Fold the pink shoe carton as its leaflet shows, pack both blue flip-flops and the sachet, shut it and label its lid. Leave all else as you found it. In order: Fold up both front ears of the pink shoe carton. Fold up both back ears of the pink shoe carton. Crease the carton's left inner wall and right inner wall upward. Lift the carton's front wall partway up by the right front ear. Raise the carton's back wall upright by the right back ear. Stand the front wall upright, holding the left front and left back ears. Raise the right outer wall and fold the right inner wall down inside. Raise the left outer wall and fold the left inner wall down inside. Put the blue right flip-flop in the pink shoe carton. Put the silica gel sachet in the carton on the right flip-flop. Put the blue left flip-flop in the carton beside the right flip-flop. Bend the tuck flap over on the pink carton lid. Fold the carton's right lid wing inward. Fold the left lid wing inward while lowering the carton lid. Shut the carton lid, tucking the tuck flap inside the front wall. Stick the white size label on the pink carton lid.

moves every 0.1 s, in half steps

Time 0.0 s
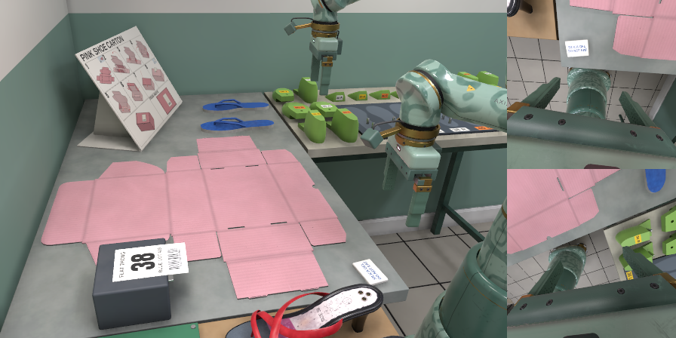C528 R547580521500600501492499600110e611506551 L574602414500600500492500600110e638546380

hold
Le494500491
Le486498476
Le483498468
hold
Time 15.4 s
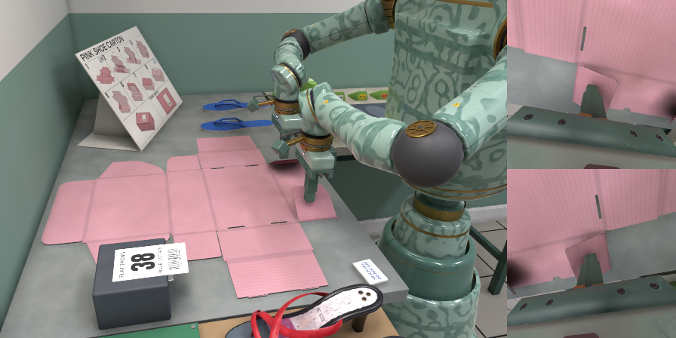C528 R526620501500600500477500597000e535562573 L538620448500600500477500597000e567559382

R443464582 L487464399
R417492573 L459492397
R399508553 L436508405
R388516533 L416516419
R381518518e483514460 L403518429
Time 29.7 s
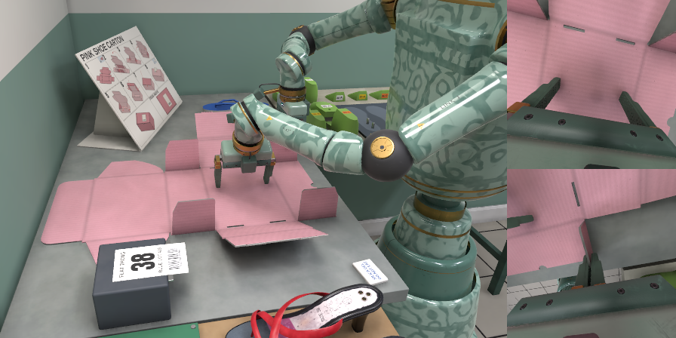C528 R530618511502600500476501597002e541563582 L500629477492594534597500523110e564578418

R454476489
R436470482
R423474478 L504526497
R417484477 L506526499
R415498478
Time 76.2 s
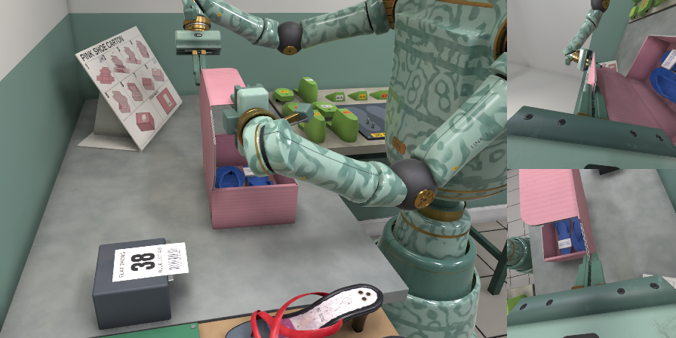C528 R472577508510582444402499480002e530558563 L497565443471500596497600499002e576590415

L500516500494500537500
L500506500498500512500
L502488500506500475500
L502474500512500439500
L498466498517500420500
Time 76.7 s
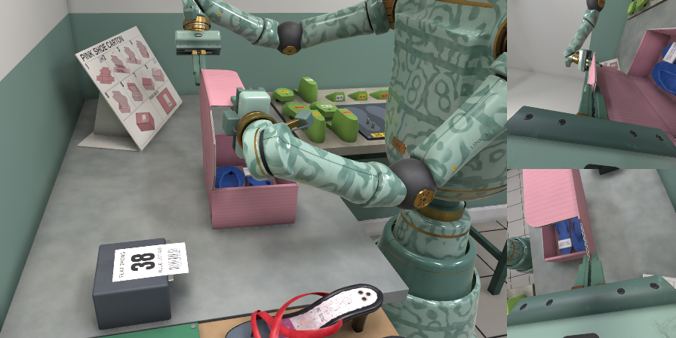C528 R472577508510582444402499481002e530557563 L497564443471500596502600500002e577590414

L495464497518500416528e489480457
L493466485515500420500e486474454
L495468468514500427519
L502470437514500435500
L506474412509498442500
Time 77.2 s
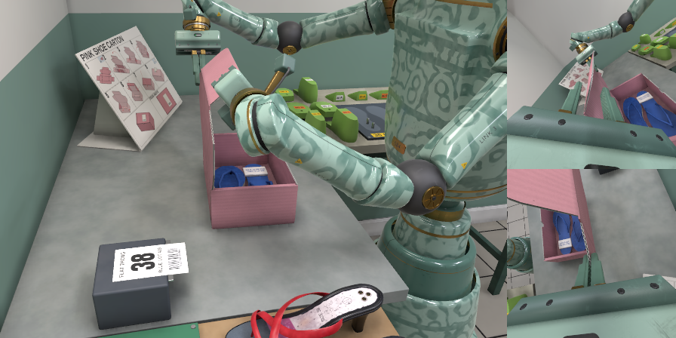C528 R472577509510582444402499481002e529557563 L496556436473507596566574513036e574583399

L501490419491492445500
L495510444473486446500
L490522463461482448500
L489526471455482451500
L490526473453482451500
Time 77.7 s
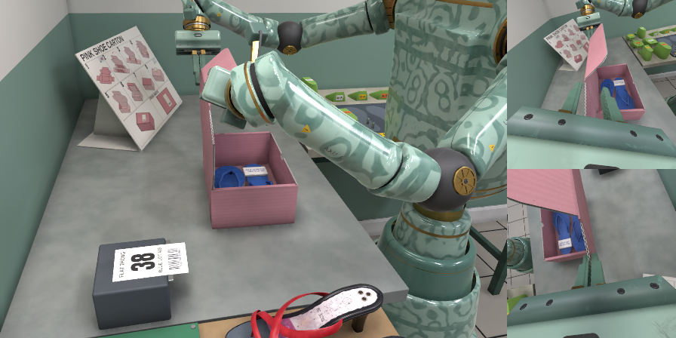C528 R472577509510582444402499481002e530557563 L494557422472538588591540512036e573568382

L491528471451482451500
L493528471451480451500e467426495
L492528475456482455500e463432510
L488540498470488468500e469466523
L484554523486494486500
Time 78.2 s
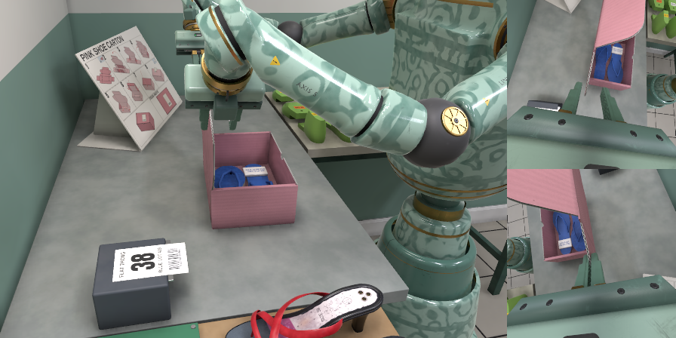C528 R472577509510582444402499481002e530557563 L491567415487580558598502519036e565551381

L486558537
L491550534500500500488
L497526521
L499508508
hold
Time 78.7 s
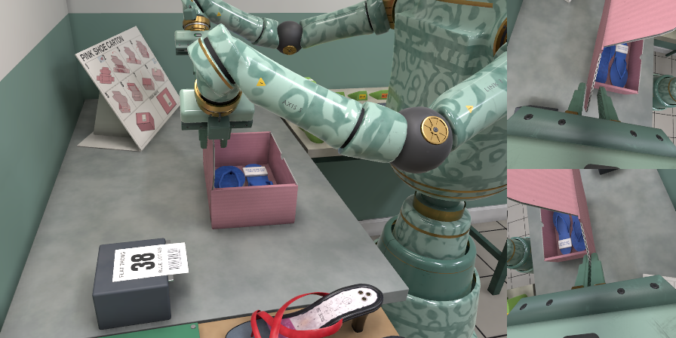C528 R472577509510582444402499481002e530557563 L489577422488582556598501520024e563556386

L502498500500500502476
hold
L502498500500500500500
hold
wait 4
R502498502 L502496502
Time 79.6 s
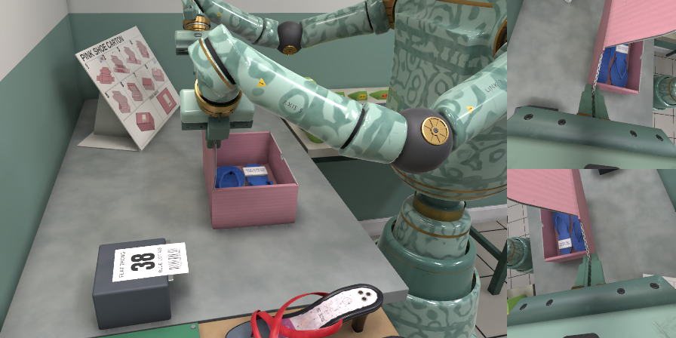C528 R472577508510582444402499480002e530557563 L489577422488582556598501520002e563556386

hold
R502498502
hold
hold
R511498502500524500500 L511498502500478500500
R521498503500548500500 L519498507500452500500
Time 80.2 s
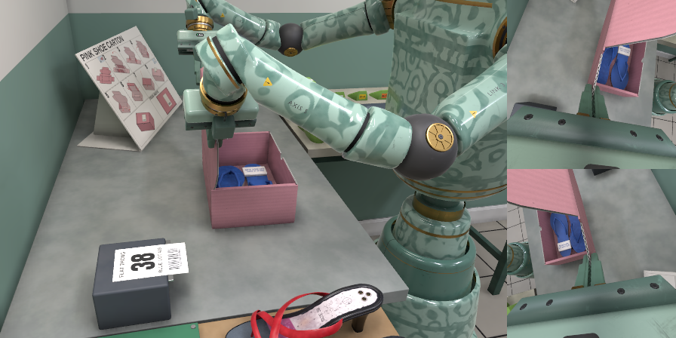C528 R473577509503582443400499493002e531559566 L490577422482582555595501531002e565558385

R533498501500564500500 L529498514500434500500
R534498496500574498500 L529498517500426500500
R531500491500578498500e535528541 L526500520500424498500e539526477
R530500487502578498500e524518522 L524500522500422498500e521518492
R530502483502576498500e512510508 L521500527500422500500e505510503
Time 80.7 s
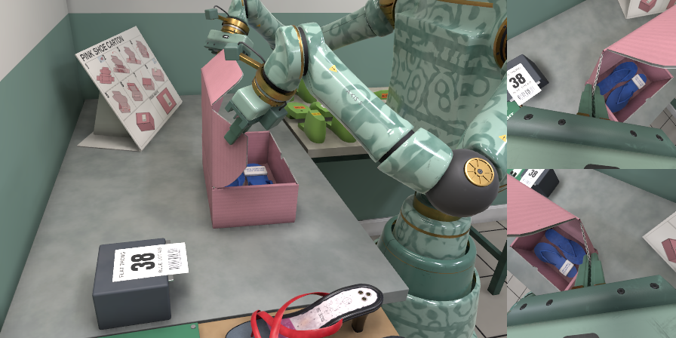C528 R480576507468581451415499553002e542568579 L496577427452581534558501581002e577567376

R529502481500576500500e499504494 L519500529498424502500e486504514
R529504477499576504500e490504477 L515502532501426504500e474504529
R526504475497572507500e483508460 L513502530501428508500e466506542
R529510477494564513500e491520455 L515508532501434516500
R531516481489556522500 L521514529500442526500
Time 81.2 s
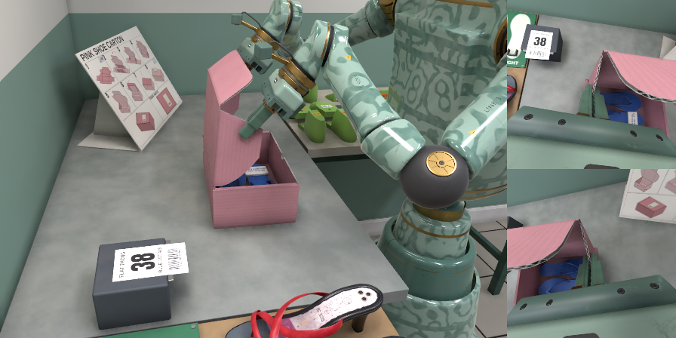C528 R489578501435574484475499597002e540571572 L501579435434574490486501599002e572570385

R539526490486540535500 L533524525498460539500
R544536499485526545500e547548516 L540534520496476549500e538550508
R546546507486512553500e551528548 L545544515493490554500e550536482
R544554509489502557500e550516557 L544550511489496557500e550526473
R538560510491500558500e548516547 L540558508485500559500e543522479
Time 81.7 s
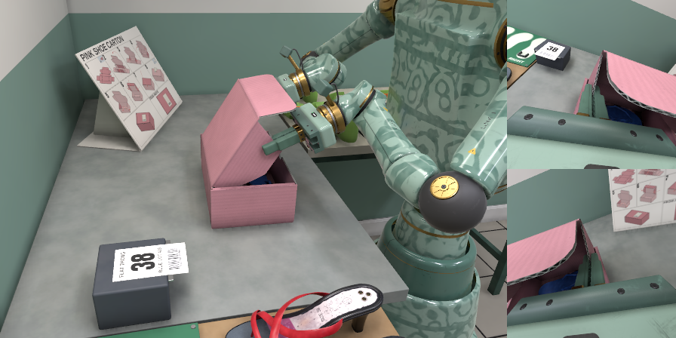C528 R500589501406532488489506599002e551581578 L512589440409532475472494596002e581580385

R534564511492498560500e543520527 L535564504485502559500e535522492
R525548506495498541500 L525546502489502542500
R512520502499500516500 L512520502495500517518
hold
R500500500 L500500500500500498500
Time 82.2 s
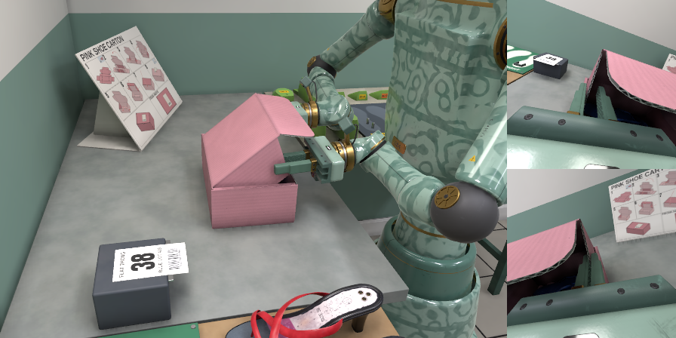C528 R505596502401507486487507599002e558584581 L516597441403507475475493597020e586584385

hold
L500498500500500500506
L532490499504520499500
L579482497508546499500e533434405
L575478475499544504500
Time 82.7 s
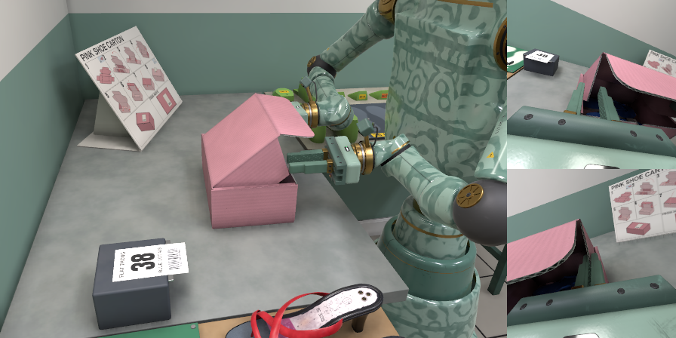C528 R505596502401507486486507599002e558584581 L527595440400508496495491599026e590578375

L536478449486524514514
L483474434479504506500
L441470427475490486500e494430463
L419466426476486467500e479418469
L417462429481486457532e477412473
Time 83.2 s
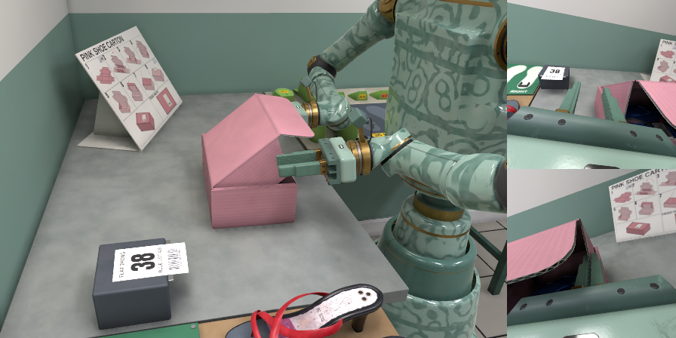C528 R505596502401507486486507599002e558584581 L516587422402518493495510599055e592558361

L429458439482490450500e475408482
L442456453479494447500
L476456500473506446500
L520456558468524444500
L547456588464534443500
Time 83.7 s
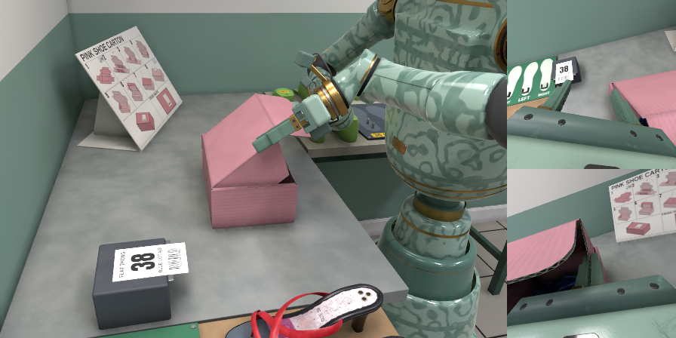C528 R505596502401507486487507599002e558584581 L508576420417555489508532594072e582536361

L554458590464536443500e430406554
L552460593465536445500e429398571
L548464593463538449500
L531478600465546457500
L506496610466556469500
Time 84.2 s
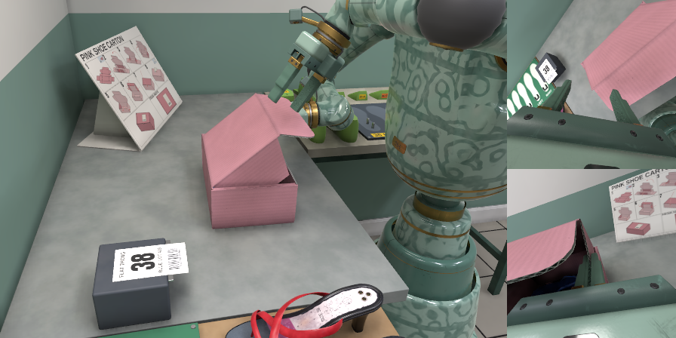C528 R505596502401507486486506599002e558584581 L520566448448585490562546563072e564512380

L493508615469562475500
L489512615470562479500
L491528595475552484500e456530590
L494550564484536488500
L497556531493520495500
